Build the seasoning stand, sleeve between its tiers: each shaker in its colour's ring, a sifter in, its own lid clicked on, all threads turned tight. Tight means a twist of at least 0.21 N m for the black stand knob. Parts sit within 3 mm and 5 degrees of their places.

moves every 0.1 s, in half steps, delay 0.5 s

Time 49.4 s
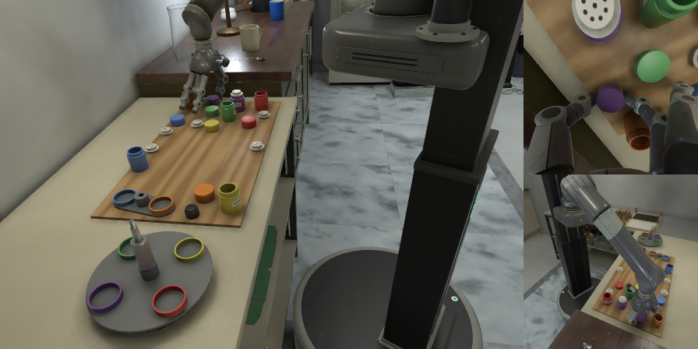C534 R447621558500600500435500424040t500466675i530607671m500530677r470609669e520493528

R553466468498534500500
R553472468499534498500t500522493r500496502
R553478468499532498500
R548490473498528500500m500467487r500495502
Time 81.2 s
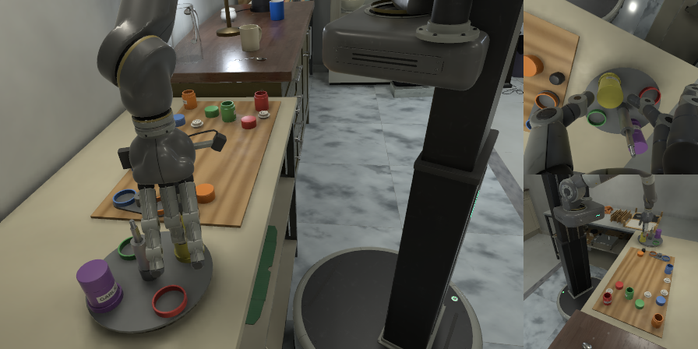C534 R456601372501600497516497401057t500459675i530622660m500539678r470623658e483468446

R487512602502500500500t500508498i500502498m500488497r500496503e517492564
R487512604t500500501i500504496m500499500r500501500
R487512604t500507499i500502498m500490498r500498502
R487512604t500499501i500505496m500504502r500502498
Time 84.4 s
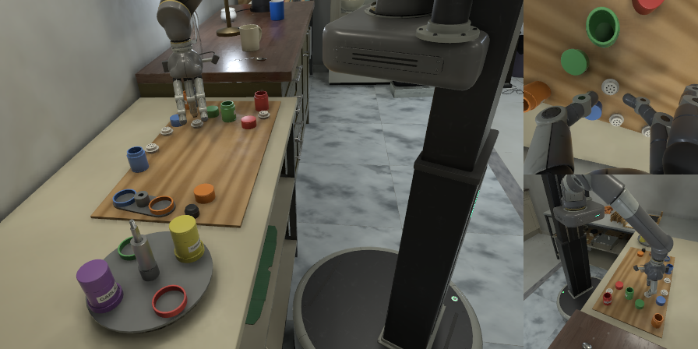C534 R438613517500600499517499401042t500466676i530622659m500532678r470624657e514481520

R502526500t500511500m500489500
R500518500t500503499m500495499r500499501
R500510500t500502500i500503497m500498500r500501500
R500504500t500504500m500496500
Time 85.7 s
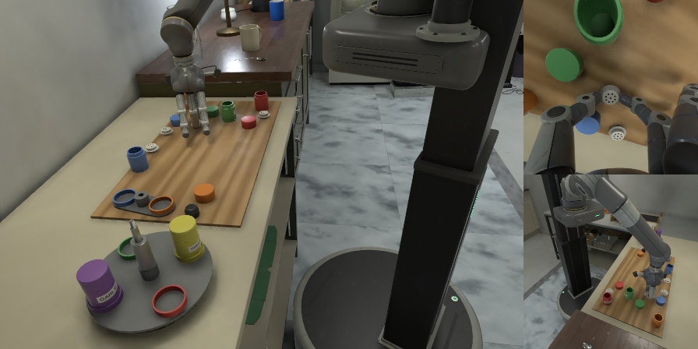C534 R438624517500600499517499401027t500473676i530619662m500523678r470623658e511488520

R537448515500514500500t500509497i500492505m500487496r500497502e541452508
R555448520500522500500t500509497i500492505m500486495r500496502e553448511
R565452522500526500500t500510497i500493504m500485495r500495503
R567460523500526500500i500493504m500483494r500494504
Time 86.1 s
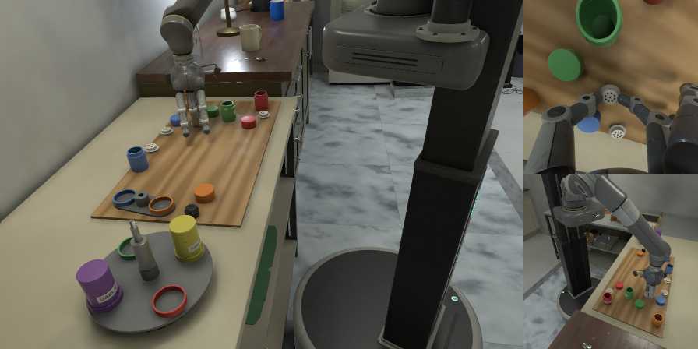C534 R439621517500600500516499401024t500474676i530616664m500522678r470615665e512484520

R563474522498524500500t500511497i500493504r500493504
R555488520499522498500i500493504
R542500514499516498500i500494503
R527506509500510500500i500495502r500496502
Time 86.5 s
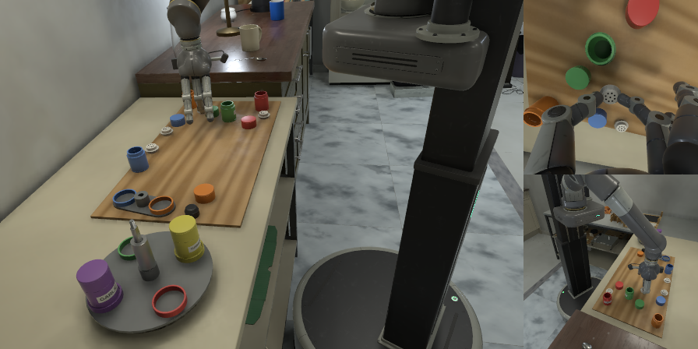C534 R448610520500600500503500400023t500475675i530607669m500522678r470608669e523472521

R512506503500504500500
R502502500
R500500500r500497501
hold
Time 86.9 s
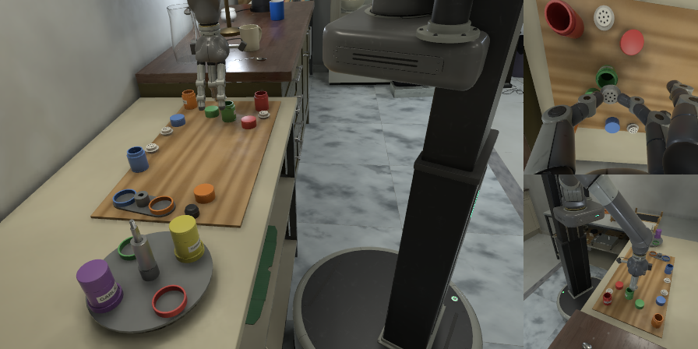C534 R461605525500600500485500401022t500476675i530599674m500522678r470601674e532466522

R500500500
R498506501
R496512501
R498516501
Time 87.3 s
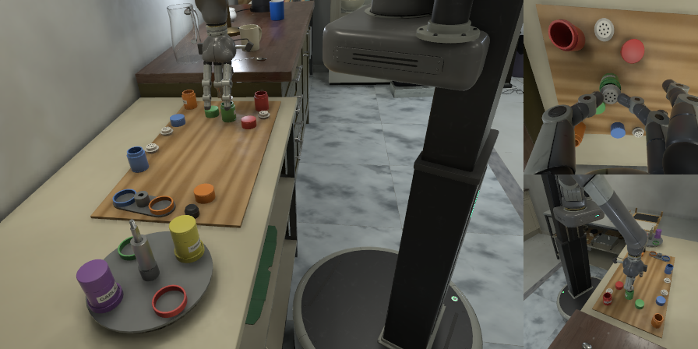C534 R464606526500600500482500402022t500476675i530595676m500522678r470598675e532466522

R500516500
R500514500
R500510500t500508497m500486495r500499500
R500506500t500503499m500495498
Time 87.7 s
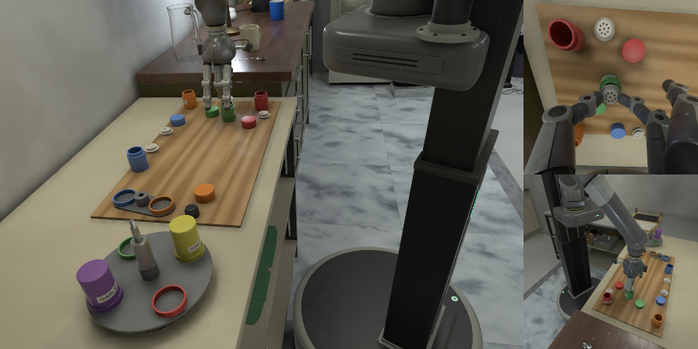C534 R464607526500600500482500402022t500476675i530595676m500522678r470596676e532466523

R502504500t500499500m500501500r500501500
Rt500498500m500502500r500501500
R500504498t500497500m500503500
Rt500496500m500504500
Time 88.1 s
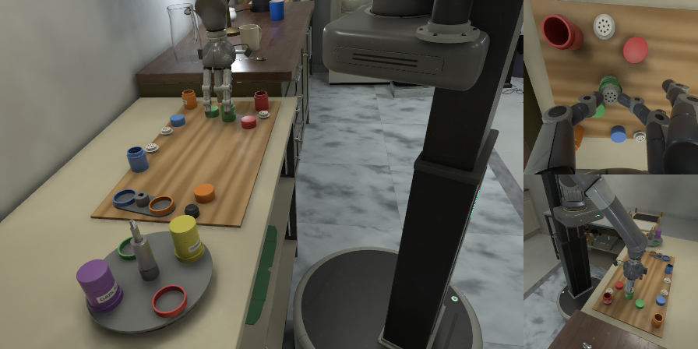C534 R463610526500600500482500402022t500476675i530595676m500522678r470595676e530468523

Rt500493500i500514493m500507500r500514492
Rt500493500i500520489m500508500r500517490
Rt500495500m500504500r500519488
R500490502t500499500i500515490m500501500r500514490
R497474503i500512491r500511492
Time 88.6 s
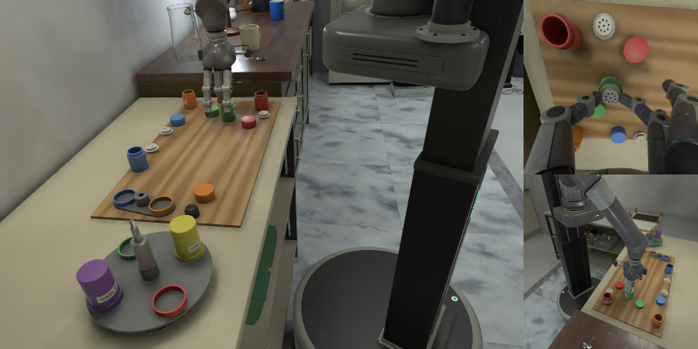C534 R463611526500600500482500402028t500473676i530595676m500525678r470596676e530469523

R482470514t500491500m500509500r500508494
R459482531
R444506542i500502498e476542513
R442528543e468558515
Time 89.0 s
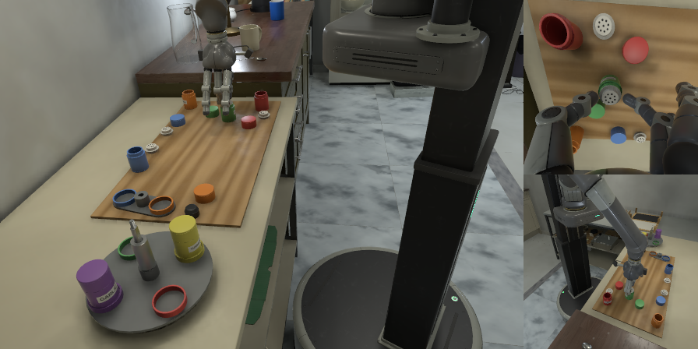C534 R463611526500600500482500402042t500466676i530614666m500532678r470614665e530469523

R454536534
R470532521
R485520511i500503497
R495510505
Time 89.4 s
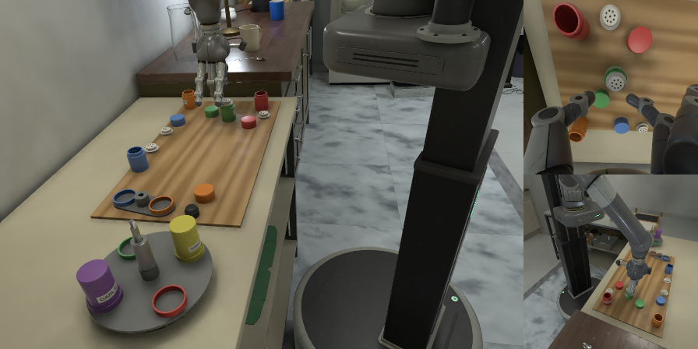C534 R457606530500600500482500402055t500460676i530623658m500539678r470624657e530468523

hold
hold
hold
R502518500
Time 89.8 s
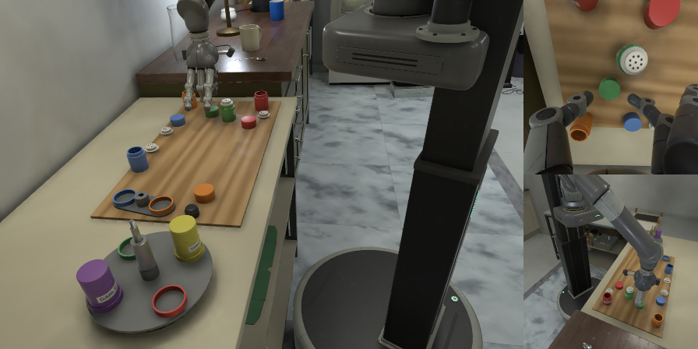C534 R448614537500600499482499402059t500458676i530622659m500540678r470624657e523481525

R502534499
R500540498
R498532500t500504500i500502498m500496500
R500526498t500512500m500488500
R502520500t500502500m500496500
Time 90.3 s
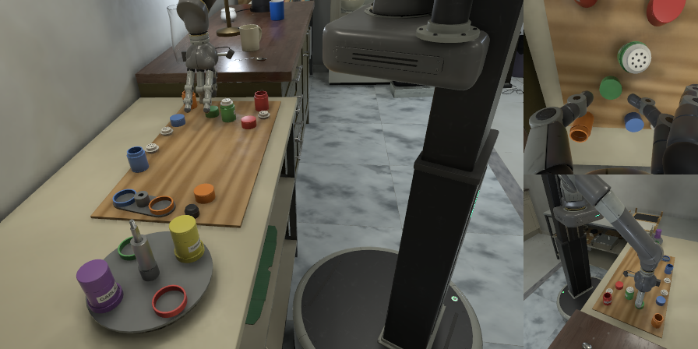C534 R448614537500600500482500402059t500458676i530622659m500540678r470624657e523482526

Rt500511498i500500499m500483496r500498502
R500502500t500504499i500503497m500494499r500500499
Rt500515496i500501499m500480494r500497502
Rt500525492i500499501m500466487r500495504
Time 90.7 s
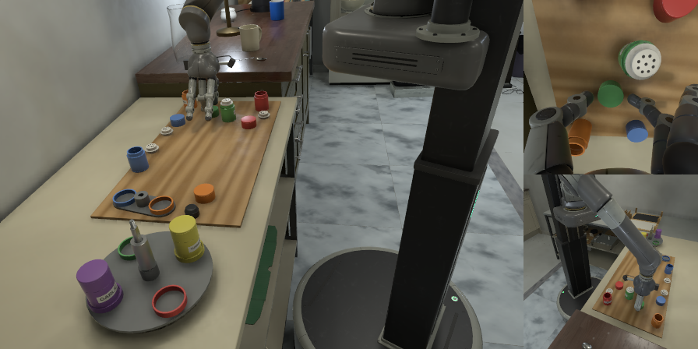C534 R448622537500600499482499402058t500458676i530622659m500540678r470624657e521486526

R500500500t500527491i500495504m500461484r500494505
Rt500527491i500493505m500460483r500495504
R500498500t500525491i500493505m500462484r500495503
R500490498500502500500t500525492i500494504m500463485r500496503
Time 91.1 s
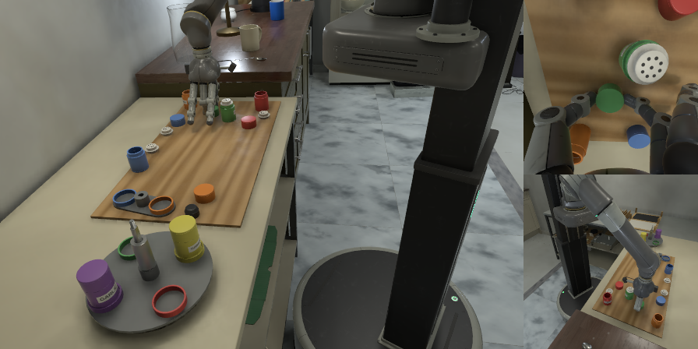C534 R449624537500600500482500402043t500465675i530619662m500531677r470622660e520487526

R503478497t500524492i500493504m500464486r500497502
R509460496500502500500r500495503
R515442491500504500500t500523493i500494503r500498501
R525424482500508500500i500494503m500465487r500497501e533438492
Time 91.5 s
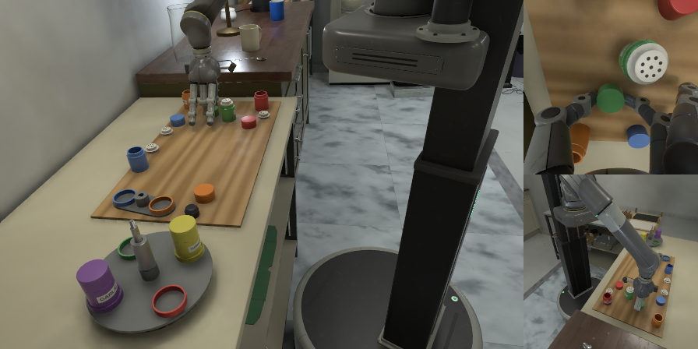C534 R449624537500600500482500402040t500467675i530613667m500530677r470613667e520487526

R535420474500512498500i500494503r500496502
R547444466499516498500i500494503r500495503
R555476462498518500500i500495502r500494503
R545496468498514500500
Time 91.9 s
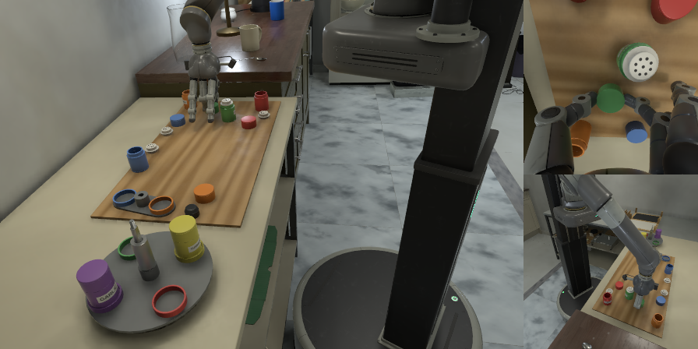C534 R450618536500600500481500402040t500467675i530605672m500531677r470607671e523480525

R532502477498510500500
R515502487t500522493i500499500m500466487r500497501
hold
R500500500r500497501
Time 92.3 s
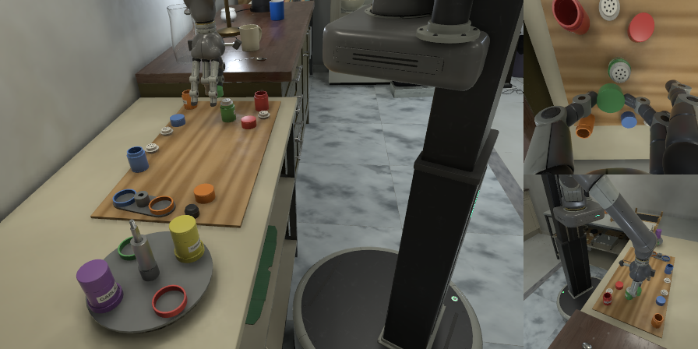C534 R457604531500600500473500404040t500467675i530599675m500531677r470603673e529468523

hold
R500502500
R500512500
R498524500
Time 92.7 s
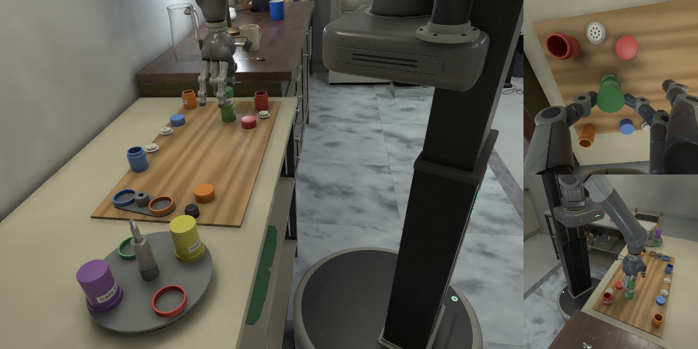C534 R464604526499600500465500406040t500467675i530595676m500531677r470598675e533463521

R498528500
R500526500
R500520500
R500518500
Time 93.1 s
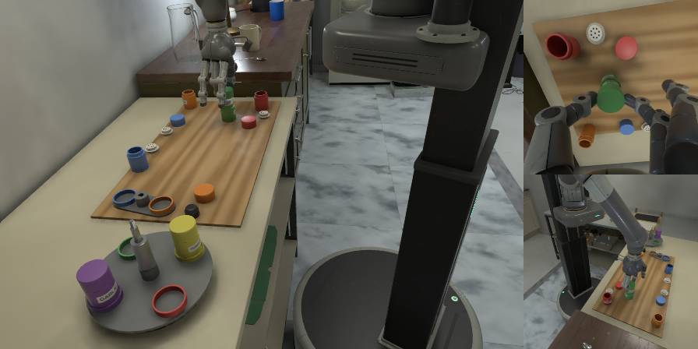C534 R464605526500600499465499406040t500467675i530594676m500531677r470595676e532464521

R500518500
R500516500
R500516500
R500520500
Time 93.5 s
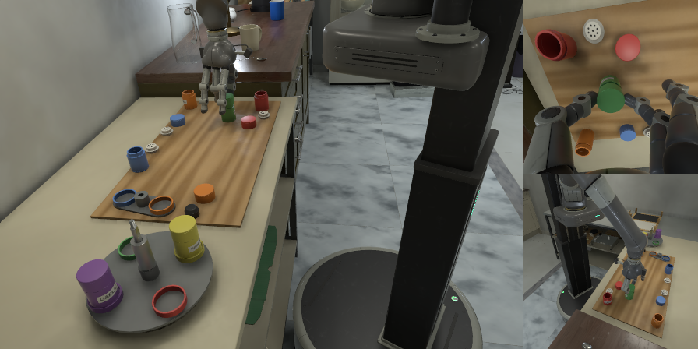C534 R464610526500600499465499406040t500467675i530594676m500531677r470595676e530467522

hold
Rt500523493m500465487
R502508499e501506504
R502496499e505498503
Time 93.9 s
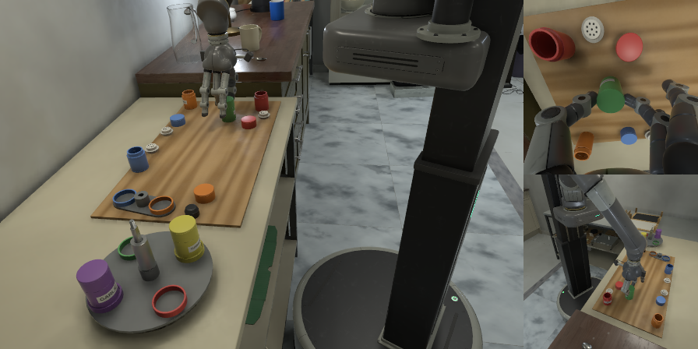C534 R464613526500600500465499406040t500467675i530594676m500531677r470595676e529469523

R500488500e506494499
R500482500e505488495
R500484498e505490497
Re502496500
hold
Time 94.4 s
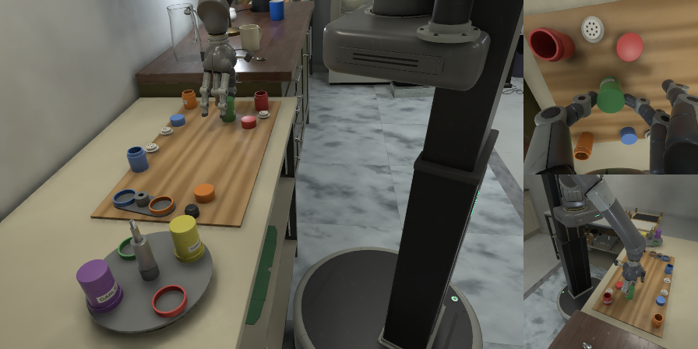C534 R464613526500600500465499406040t500467675i530594676m500531677r470595676e529469523

hold
hold
R499492496
R497482487500502500500
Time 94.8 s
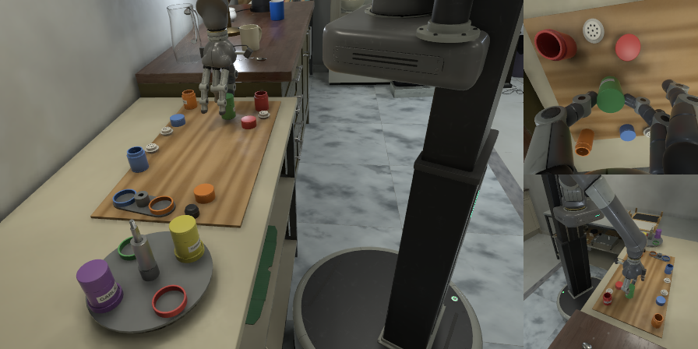C534 R464610525500600500465499406040t500467675i530594676m500531677r470595676e530467523

R493472469500506500500
R489468452500508500500
R484472430500512498500
R479478410500514498500
R477484400500516500500e465478458
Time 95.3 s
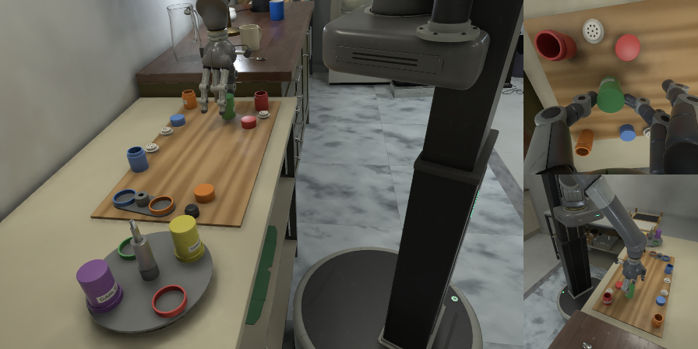C534 R464609525500600499465499406040t500467675i530594676m500531677r470595676e531466522

R478490398500516500500e463484460
R477492400498516500500e459488457
R476492399498516500500e458490455
R476494397500516500500e458492455
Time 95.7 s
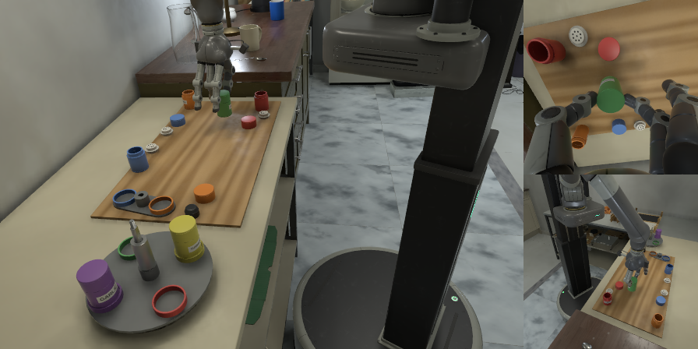C534 R462603515500600500459500409040t500467675i530594676m500531677r470595676e528461517

R476492397500516500500
R477492400498516500500
R477492400498516500500
R476492399500516500500
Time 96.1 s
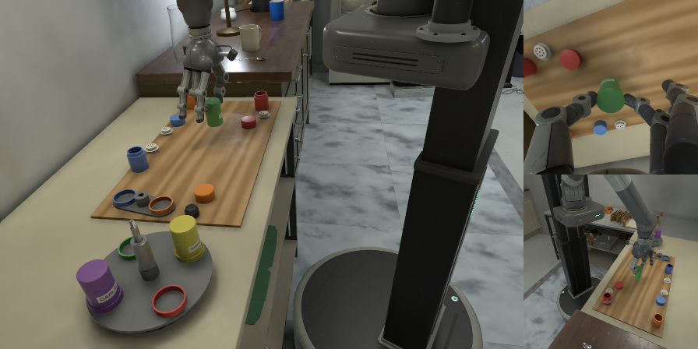C534 R456600490500600500447500415040t500467675i530594676m500531677r470595676e517456505

R476494397500516502500
R476494397500516502500e463504448
R477492400500516500500e465508448
R477492400498516500500
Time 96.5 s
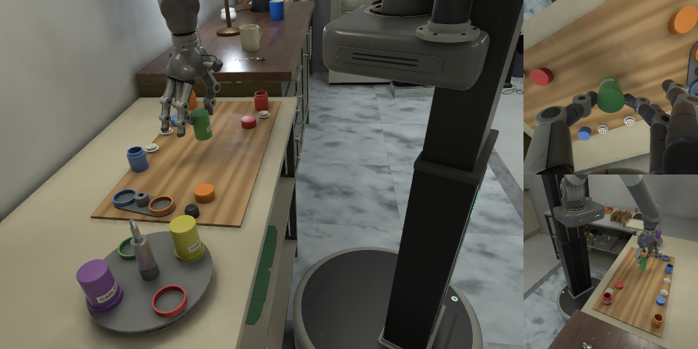C534 R450599468500600500436500423040t500467675i530594676m500531677r470595676e508455494

R477492400498516501500
R477492400500516502500
R478494398500518500500
R476494397500516500500
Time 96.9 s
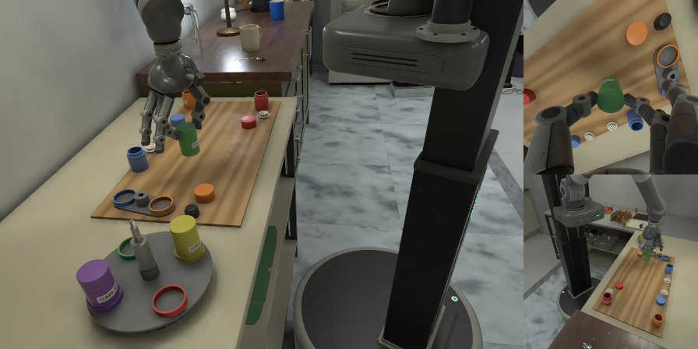C534 R445597445500600500427500432040t500467675i530594676m500531677r470595676e499456481

R477492400500516500500e473520442
R477492400498516501500
R477494400498516501500
R476496399500516502500
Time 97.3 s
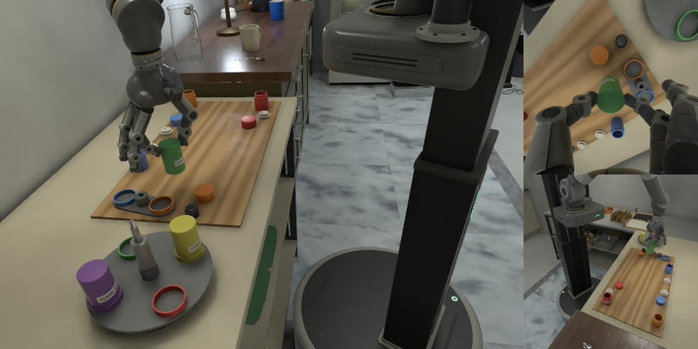C534 R440596426500600500420500440040t500467675i530594676m500531677r470595676e494457471

R477500402500516500500
R482510415500514500500
R486520433500512502500
R489524454
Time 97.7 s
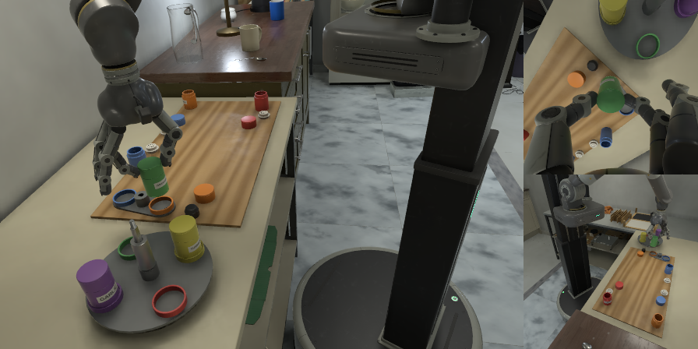C534 R434594401500600500412500453040t500467675i530594676m500531677r470595676e486463454

R492522473500504502500
R497512489
hold
hold
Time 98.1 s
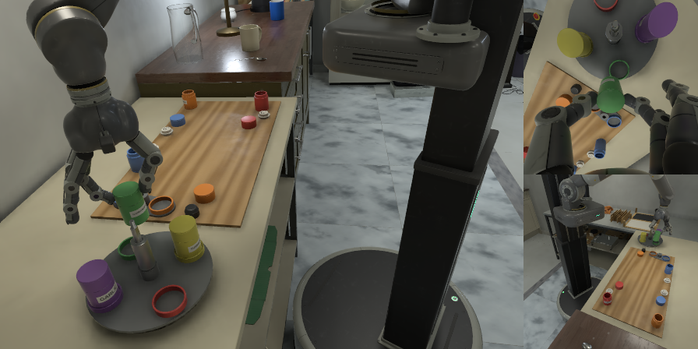C534 R430595383501600500407501463040t500467675i530594676m500531677r470595676e483468442

hold
hold
R500510502
R501520502
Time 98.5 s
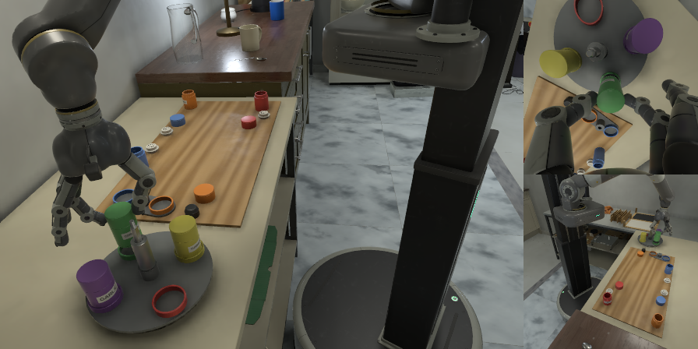C534 R428600375500600500406500467040t500467675i530594676m500531677r470595676e481473436

R501522502e493516504
R500516500
R500514500
R500514500
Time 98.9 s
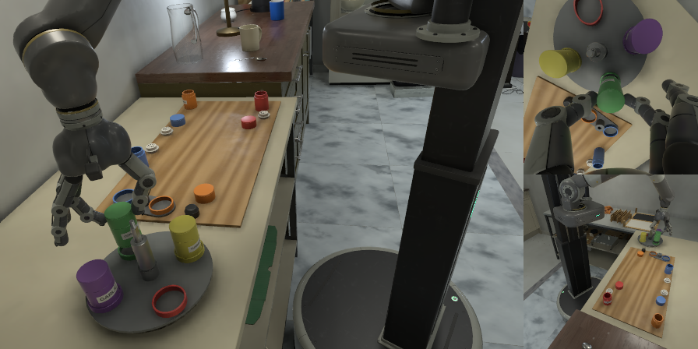C534 R428600375500600500406500466040t500467675i530594676m500531677r470595676e481473436

R500514500
R500512500
R502508500
hold
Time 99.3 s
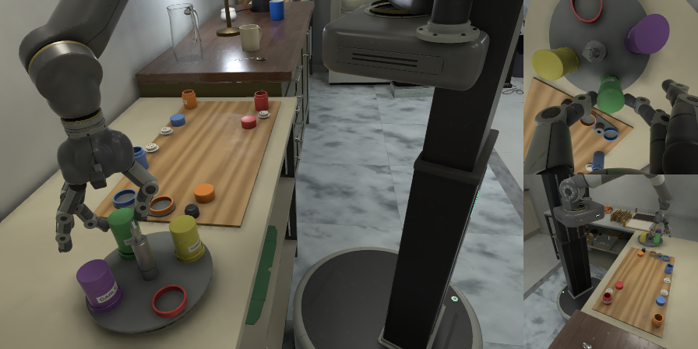C534 R428604375500600500406500466040t500467675i530594676m500531677r470595676e479476436

hold
Rt500517495m500474491
R500500500t500506499m500491498
Rt500499500m500501500
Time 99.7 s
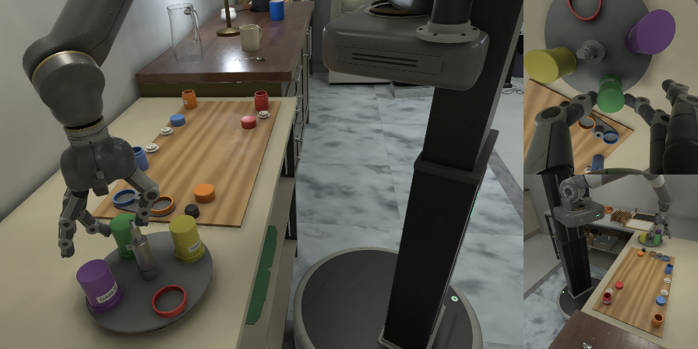C534 R428607375500600500406500466040t500467675i530594676m500531677r470595676e479478436

Rt500498500m500502500
R500500500t500497500m500502500
Rt500496500m500503500
Rt500494500i500514493m500505500r500514493
Ri500520489r500520489
R500494502m500503501r500520488
R500478502i500514490r500515489
R502460500i500511491m500501500r500510492
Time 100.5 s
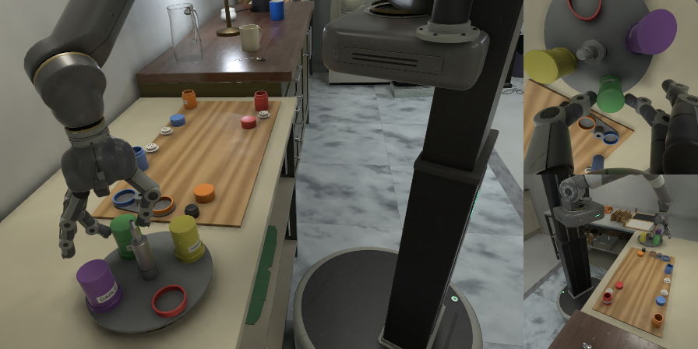C534 R428607375500600500406500466047t500464675i530594676m500534677r470595676e479478436

R503440503t500500501i500509493r500507494
R508432518500502500500t500504501i500506495m500495500
R520446550500504500500
R534470580500506500500t500505500r500501499
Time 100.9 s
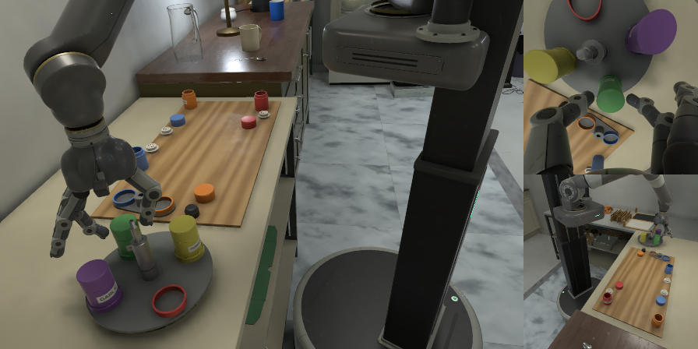C534 R428606376500600500406500466056t500459675i530613666m500539678r470615665e479477436

R540492594499506498500t500505500m500496500r500501499e524458568
R542506597500506498500t500505499i500499501m500493499r500499501e522468567
R541512599500506498500t500501500i500500501m500499500r500501500
R541510599500508498500t500501500m500500501
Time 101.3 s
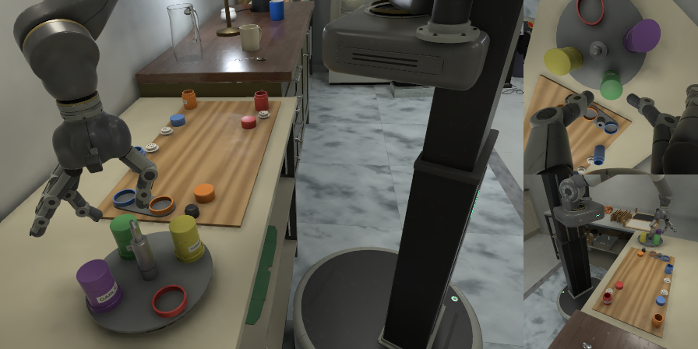C534 R429594378499600500406499467053t500460676i530624657m500537678r470624658e484466441

R541510601500508498500t500501500m500501500
R541512599500506498500
R543512599500506498500
R543510599500506498500
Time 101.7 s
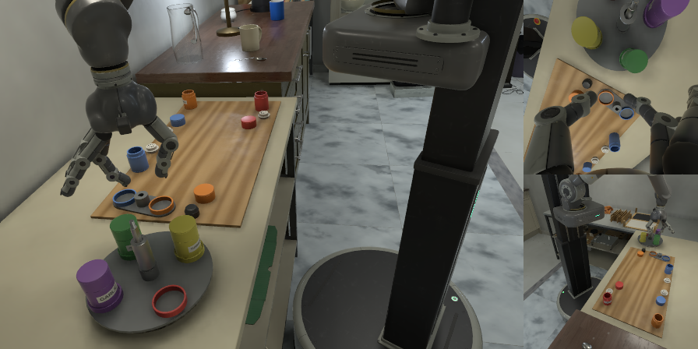C534 R438592399499600499404499471042t500465676i530624657m500531678r470624657e490457455

R541510599500506500500e533482551
R541512599500508500500e533486551
R541512599500508498500e534488547
R541510599502506499500e534488546
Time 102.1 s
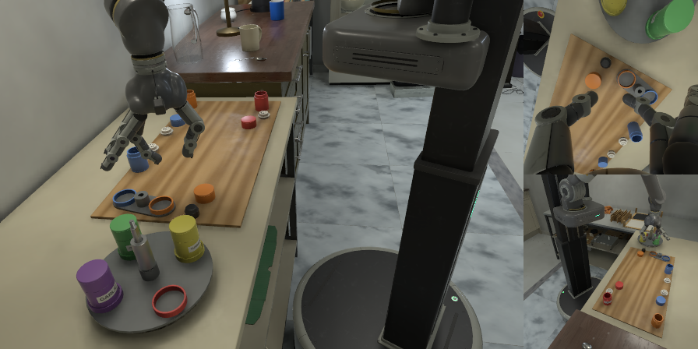C534 R446595418499600499403499476042t500466676i530624657m500531678r470624658e495452464

R541510599502506499500
R541510599500506500500
R543512599500508500500
R543512599500508498500
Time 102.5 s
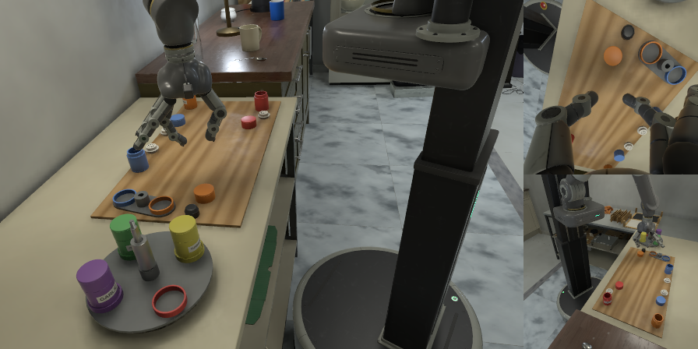C534 R457597442499600499402499482042t500466676i530624657m500531678r470624658e505447477

R542510597500506498500
R542510597500506500500
R541512599502508500500
R541512599502508500500e543508550
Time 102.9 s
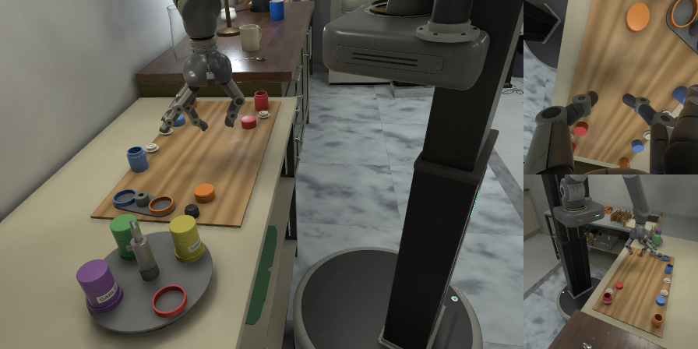C534 R466600464499600499401499486042t500466676i530624657m500531678r470624658e513445488

R541510599500506500500e549512553
R543512599500506498500e548512549
R541514599500508498500
R539518592502508500500
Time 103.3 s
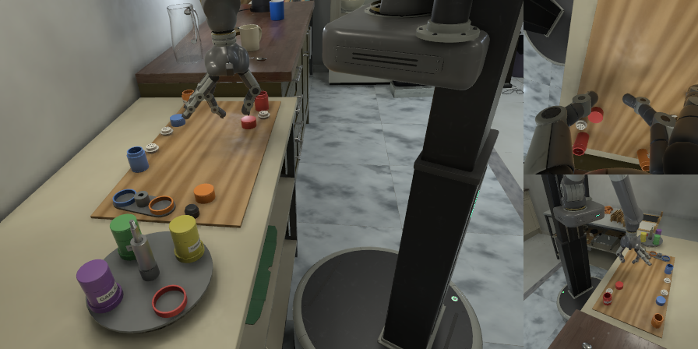C534 R475602483500600499400500491042t500466676i530624657m500531678r470624658e520445495

R534528579
R526532560500504500500
R515530539
R509524523
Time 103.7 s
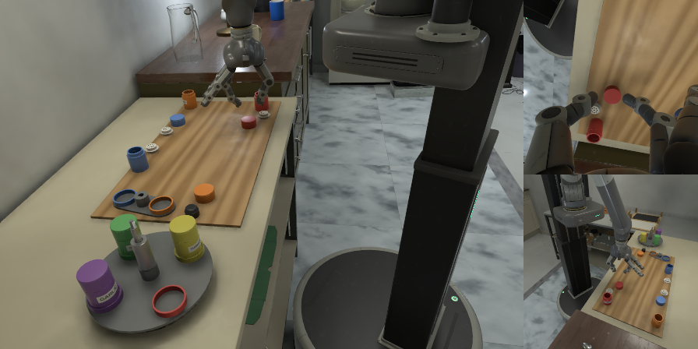C534 R484604505500600499400500496042t500466676i530624657m500531678r470624658e530448506

hold
hold
hold
R500500500
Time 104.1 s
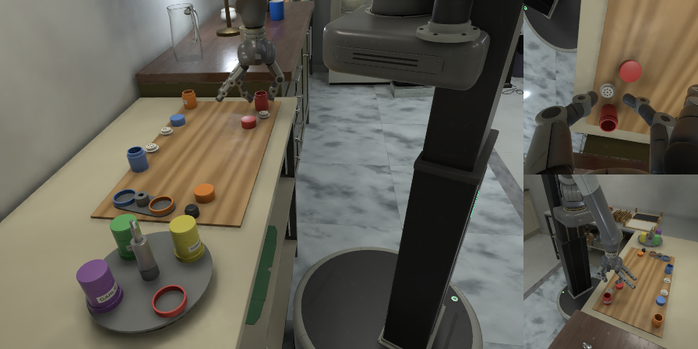C534 R492611523500600499400500501042t500466676i530624657m500531678r470624658e537455517

R500506500
R500522500
R500536500
R498538500
